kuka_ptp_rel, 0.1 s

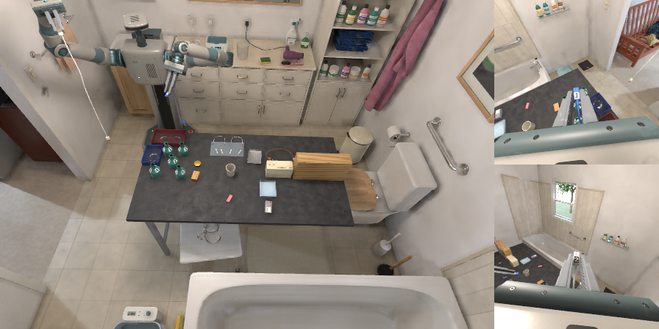R joints 127 21 -36 65 -110 98 16, 632 -153 906, 81 47 -35, 50 -86 0, 17. L joints 124 61 -82 114 -84 76 34, 603 274 540, 68 -32 -67, -42 -91 0, 17. Torso joints 695. Base. Camera 1900 665 1592, -59 5 -81, 2 100 4

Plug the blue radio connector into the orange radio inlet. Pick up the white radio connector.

R: GRIP(0.0)
L: GRIP(0.0)
SET_base({forward -0.3, left 0.3, turn_left -0.05})
